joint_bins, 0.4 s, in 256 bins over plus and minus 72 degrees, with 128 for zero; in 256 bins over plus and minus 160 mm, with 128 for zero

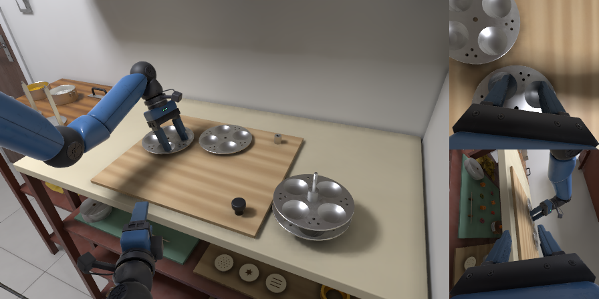R joints -38 -25 112 74 -22 18, 341 94 48, 49 86 -16, 14 11 98, 56. L joints 25 28 79 25 -110 86, 568 341 32, 9 -40 -91, -98 -22 0, 62. Torso joints 699. Base. Camera 217 -405 550, 48 67 -57, 78 -62 -7

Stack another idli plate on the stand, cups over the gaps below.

128 128 128 128 128 128 151 127 114 151 129 125 142 167 128 128 128 128
